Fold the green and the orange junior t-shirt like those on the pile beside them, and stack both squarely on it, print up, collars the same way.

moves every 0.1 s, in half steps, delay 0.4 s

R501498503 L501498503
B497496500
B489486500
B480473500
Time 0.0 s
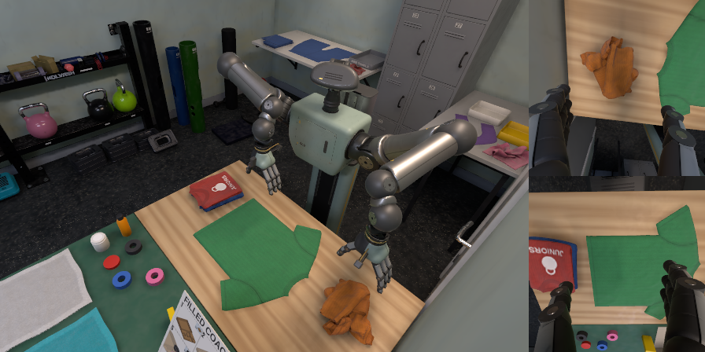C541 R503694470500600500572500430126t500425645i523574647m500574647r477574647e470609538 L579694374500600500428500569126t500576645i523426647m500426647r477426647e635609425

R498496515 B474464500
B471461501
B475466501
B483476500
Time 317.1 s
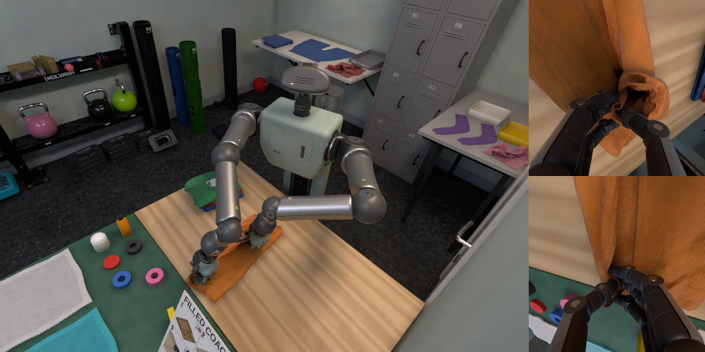C541 R449745396471595510576530442000t500493645i523498644m500509648r477498644e471659461 L497744434485591538469459586000t500506644i523501644m500489649r477502644e579653400

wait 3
R499498506498500496500t500510495i500501501m500490496r500501501 L501498503495500497500t500491495i500499500m500512495r500499500
R500498507495500492500t500501498i500509502m500497497r500509502 L501498503490498496500t500501499i500491502m500504497r500491502
R499498506495500492500t500491500i500517503m500506498r500517503 L498498503489498495500t500511501i500483503m500495498r500482503
R501500506495500492500t500487501i500518502m500508499r500518502 L499498502487498494500t500515501i500482502m500492498r500482502
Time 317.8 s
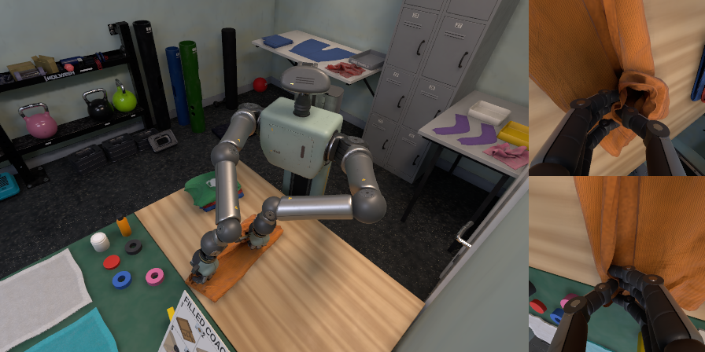C541 R449745396471595510576530442000t500493645i523498644m500509648r477498644e470659461 L497744434485591538469459586000t500506644i523501644m500489649r477502644e579653400

R502500504494500491500t500486501i500512501m500509499 L500498500487498494500t500515501i500487501m500491499r500487501
R502498504494500491500t500492500m500505500 L502498501489498495500t500508500m500495500
R501496503494498491500t500497500 L503498499487500494500
R504496500494498491500 L502498497485500493500
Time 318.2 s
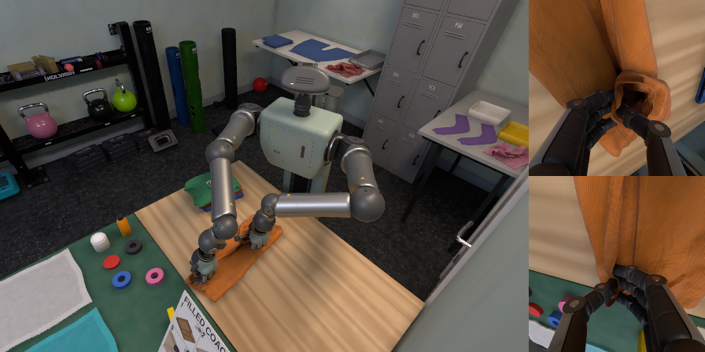C541 R449745396475597508577525441004t500490644i523509646m500512647r477508646e464656463 L497744434487594532467466588005t500510644i523491646m500487647r477491646e576650400

R506496499494500491500 L504498493484498492500r500499500
R507498500494500491500 L505496491484498492500
R508496498492500490500 L507496488484498492500
R509494496494500491500 L507496488484498492500
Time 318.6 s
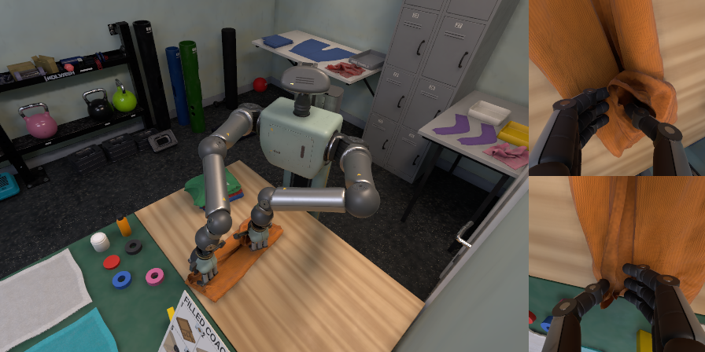C541 R449745396481598503579517441020t500480645i523518647m500518646r477517647e457654465 L497744433491597522465476590022t500521645i523481647m500481646r477482647e572647402

R509494496494500494500 L507496488487498494500
R509494496496500495500 L507496485490498496500
R510494495496500495500 L509496485493498496500
R512492496 L509494485495498497500
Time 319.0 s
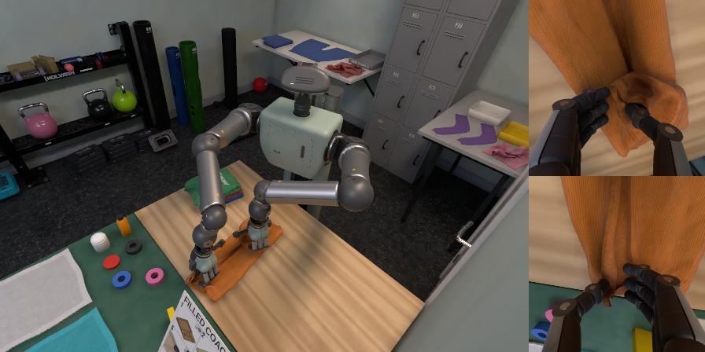C541 R451744395487599498579509440020t500480645i523518647m500518646r477518647e452653468 L499743430496599510462489592022t500521645i523481647m500481647r477481647e567643404

R508492498497500498500 L507494488494496499500
R507488500497498498500 L507490488494496499500
R503478502498496499500 L506480490499494502500
R501468503497494501500 L506468490504490505500
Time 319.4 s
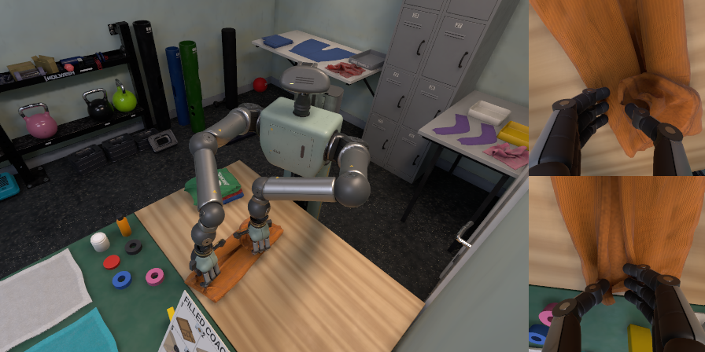C541 R453743393491599495580504440020t500480645i523518647m500518646r477518647e451653468 L500743426500600503461497592022t500521645i523481647m500481647r477481647e567641405

R500460504499494502500 L506458490506488506500
R497458505499494502500 L506452490506488506500
R496462507497492501500e498474508 L505454489507480504500
R492470509497492501500 L504460486507470504500
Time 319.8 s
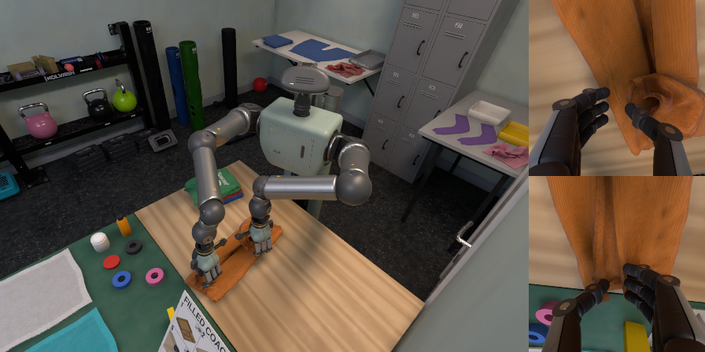C541 R454740392492599493581502441020t500480645i523518647m500518646r477518647e450650470 L502740423499600501457498590022t500521645i523481647m500481647r477481647e570639405

R488474512498490499500 L503464480507466504500
R486474515498490499500 L502466478508466502500
R484476518498492499500 L503468476508466502500
R480478521497492501500 L502468473505466503500
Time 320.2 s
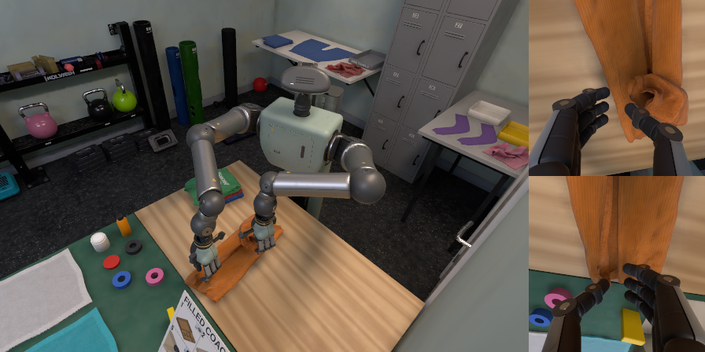C541 R453732393492599491584502446020t500480645i523518647m500518646r477518647e448645472 L503730421494600506445492583022t500521645i523481647m500481647r477481647e578637404

R479482522497490501500 L499470471505466503500
R477484521497490498500 L499474471505468503500
R486490515 L501486484503482502500
R495496509 L500494496502494501500
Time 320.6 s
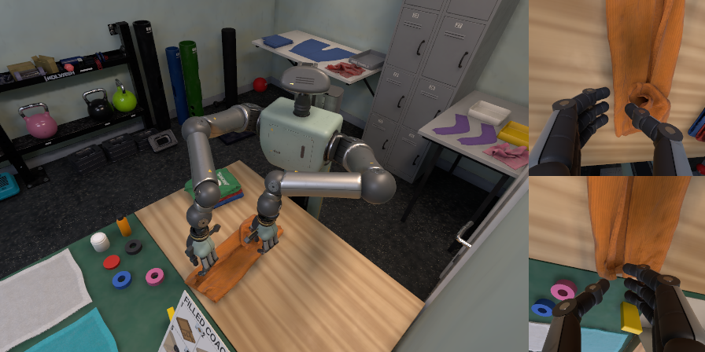C541 R450727396493599489588501452020t500480645i523518647m500518646r477518647e442641477 L503723415489599509426486565022t500521645i523481647m500481647r477481647e585637404

Le496494502
hold
hold
hold
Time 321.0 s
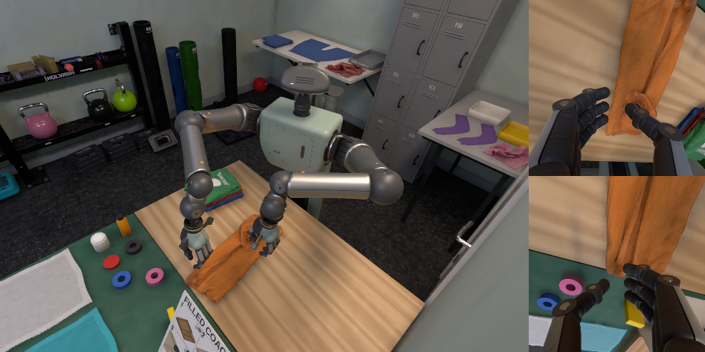C541 R446724399494599486590499457020t500480645i523518647m500518646r477518647e438639481 L503719410486598510415482550022t500521645i523481647m500481647r477481647e588637403

hold
R502498501
R503498499 L498498503
hold
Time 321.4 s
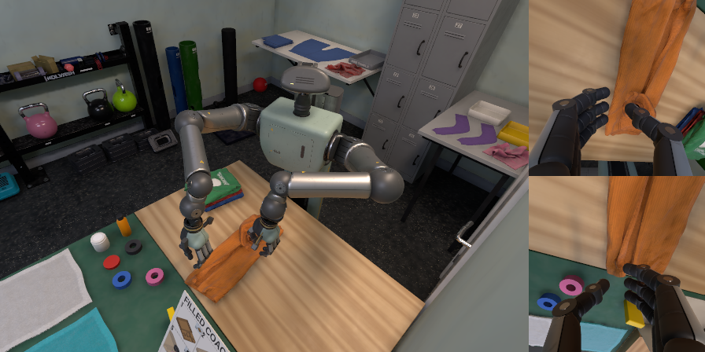C541 R446724399494599487590500456020t500480645i523518647m500518646r477518647e438639481 L503719410486598510415482550022t500521645i523481647m500481647r477481647e588636404

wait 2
L496500521496504495500
L491500541490508489500e453472516
L483500562486512484500e426454529
R498498503 L479504576482514480500e405446543
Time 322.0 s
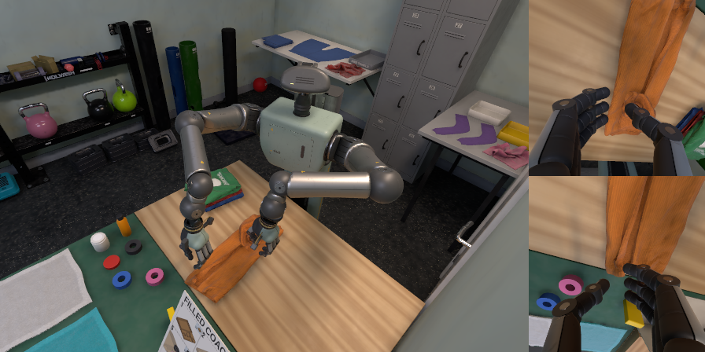C541 R447724399494599487590500456020t500480645i523518647m500518646r477518647e438639480 L503719410486598510415482550022t500521645i523481647m500481647r477481647e587636404

L478508578481516477500e393448556
L480510575481516477500e388458563
L481512566481516477500e392464572
L482518559482518480500e396474577
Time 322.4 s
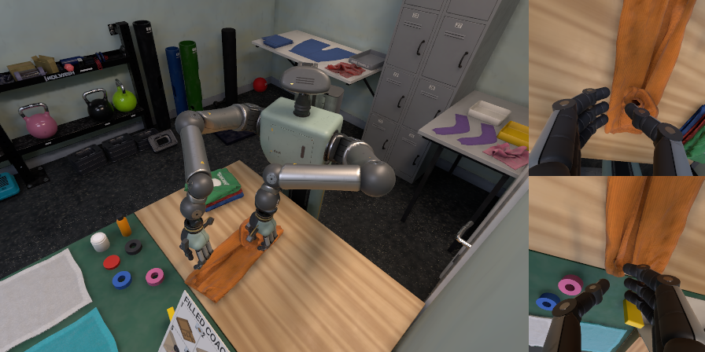C541 R447724399494599487590500456020t500480645i523518647m500518646r477518647e438639480 L500719420495600503418494557022t500521645i523481647m500481647r477481647e573627410

L483524555485518482500e411494565
L484532549490518486500e426512548
L488548539494518494500e445524527
L490558531498518499500
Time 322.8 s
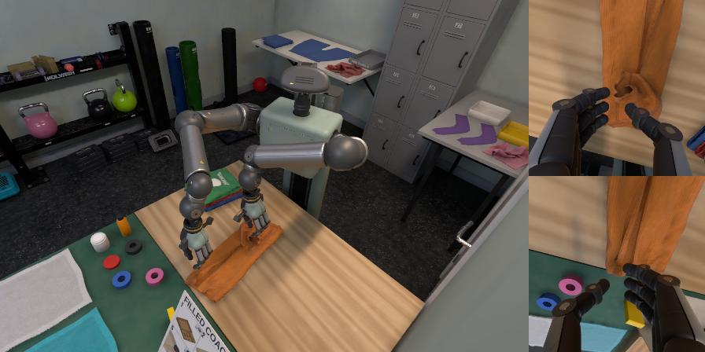C541 R446724399494599487590499456020t500480645i523518647m500518646r477518647e438639480 L496722434512599488427517566022t500521645i523481647m500481647r477481647e550618425

L494552522500514500500
L496538514502510501500
L500518507
hold
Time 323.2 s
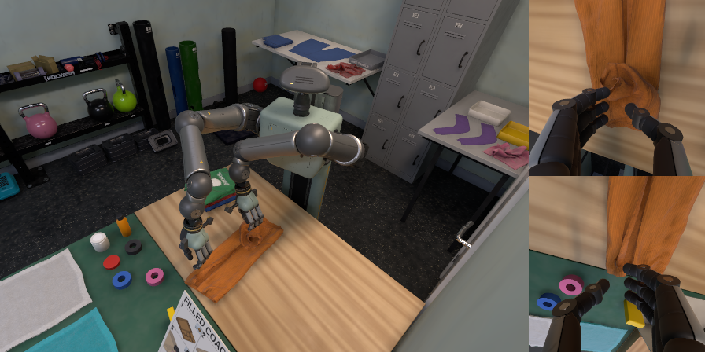C541 R446724399494599486590499456020t500480645i523518647m500518646r477518647e438640480 L492731444518596479438527574022t500521645i523481647m500481647r477481647e536623433

L502498501499500502500
L502498501
hold
hold
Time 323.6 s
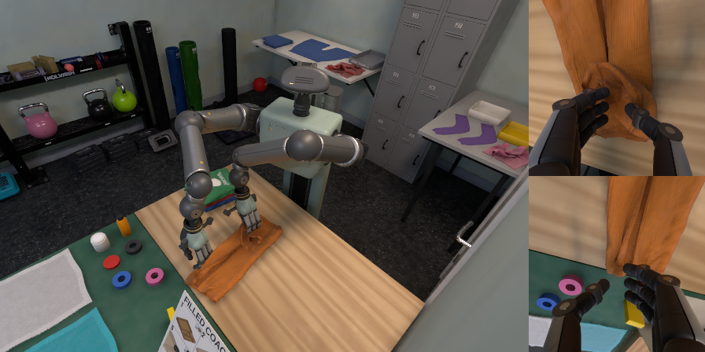C541 R446724399494599487590499456020t500480645i523518647m500518646r477518647e438640480 L491738447516596479443527578022t500521645i523481647m500481647r477481647e534626433

hold
hold
L504498500
hold
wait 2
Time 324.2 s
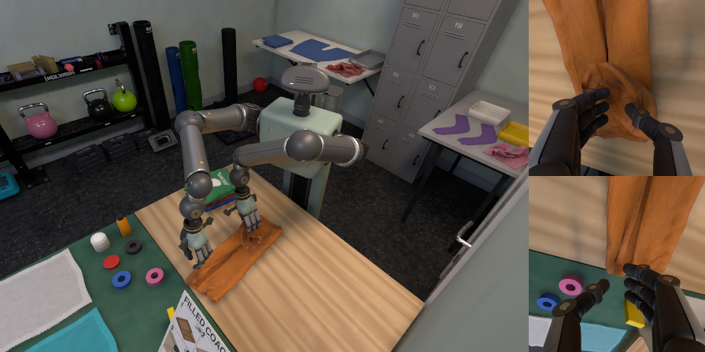C541 R446724399494599486590499456020t500480645i523518647m500518646r477518647e438640480 L491738447516596478443527578022t500521645i523481647m500481647r477481647e534626433

L502502501
L502506501
L502510501
L502510501
L502510501
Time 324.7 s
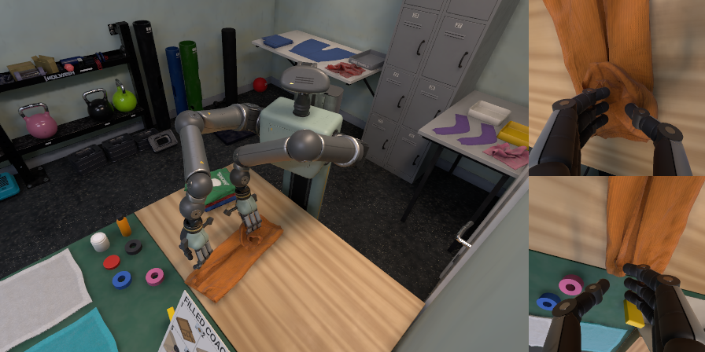C541 R446724399494599486590499456020t500480645i523518647m500518646r477518647e438640480 L491738447516596478443527578022t500521645i523481647m500481647r477481647e534626433

L502510501
L502510501
L502510501
L503510502
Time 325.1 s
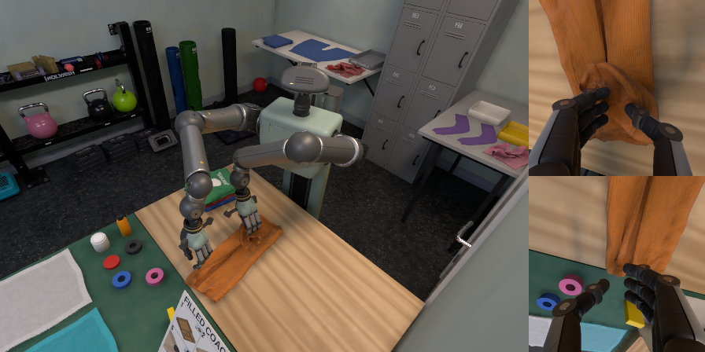C541 R446724399494599486590499456020t500480645i523518647m500518646r477518647e438640480 L491741446516596478443527578022t500521645i523481647m500481647r477481647e533627433

L503510502
L502510501
L502510501
L502510501
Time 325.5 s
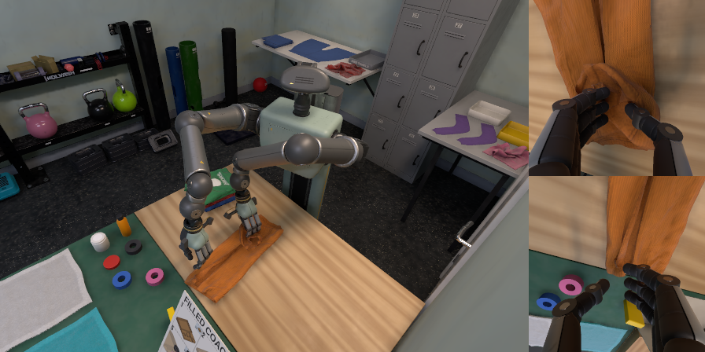C541 R446724399494599486590499456020t500480645i523518647m500518646r477518647e438640480 L491743446516596478443527578022t500521645i523481647m500481647r477481647e532629432

L502508501
hold
Lt500500501
hold
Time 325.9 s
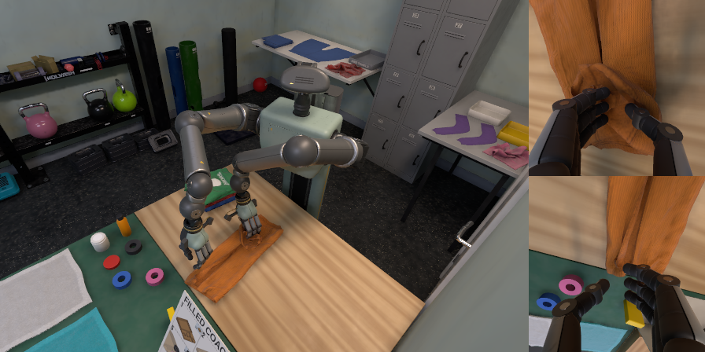C541 R446724399494599486590499456020t500480645i523518647m500518646r477518647e438640480 L491746446516596478443527578022t500521644i523481647m500481647r477481647e531631432

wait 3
Lt500501500
Lt500502500
hold
Lt500503501i500498500m500499500r500499500
L504500498502500501500t500507501i500495500m500495500r500495500
L506500494503500502500t500512500i500492500m500492500r500492500
L508498495505500503500t500517500i500490500m500489500r500489500
L508498495505500503500t500520499i500489500m500489500r500489500
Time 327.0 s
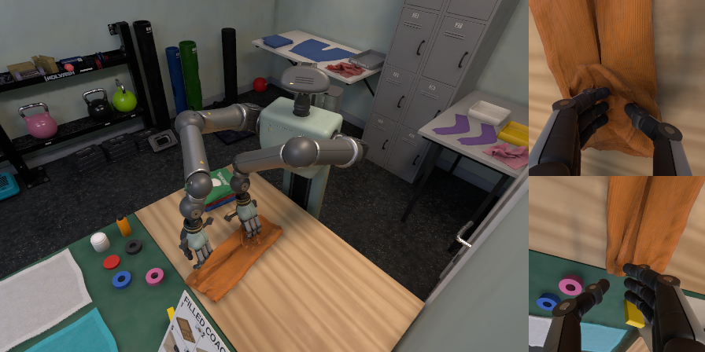C541 R446724399494599486590499456020t500480645i523518647m500518646r477518647e438640480 L491746446516596478443527578022t500521645i523481647m500481647r477481647e531631432

L507500497505500503500t500521499i500488500m500488500r500488500
L505500496505500503500t500522498i500488500m500488500r500488500
L505500496504500505500t500522498i500488500m500488500r500488500
L507500497502500504500t500522497i500488500m500488500r500488500
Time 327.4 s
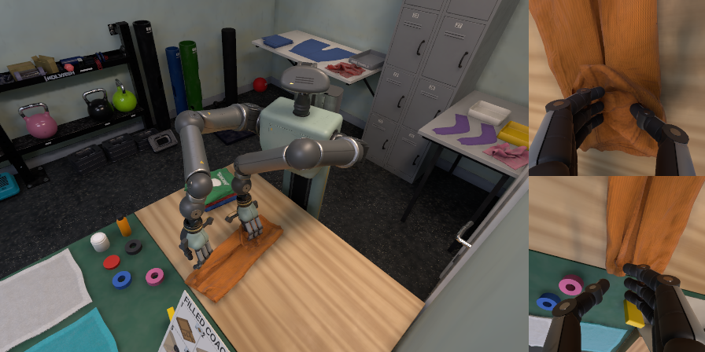C541 R446724399494599486590499456020t500480645i523518647m500518646r477518647e438640480 L492746445514597481443523579046t500534645i523471647m500470647r477470647e534631429

L507500497503500502500t500520497i500488500m500488500r500488500
L505498496503500502500t500519497i500488500m500487500r500488500
L506498494503500502500t500517498i500488500m500488500r500489500
L506500494t500515498i500489500m500489500r500489500
